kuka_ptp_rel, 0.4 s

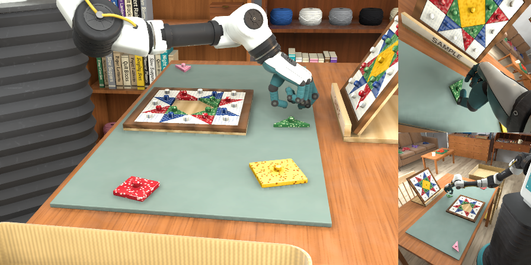R joints 12 38 75 12 -60 43, 466 -573 47, 0 0 -100, 70 -71 0, 11, tips 17 29 107, 18 65 108, 6 43 74, -10 40 66, -21 39 59. Torso joints 361. Base. Camera -206 -1314 414, 46 80 -39, 86 -51 -3

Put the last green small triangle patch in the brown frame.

PTP_REL {A1 1.10, A2 -2.60, A3 -5.39, A4 -2.20, A5 4.45, A6 -0.85}
GRIP(11.0)
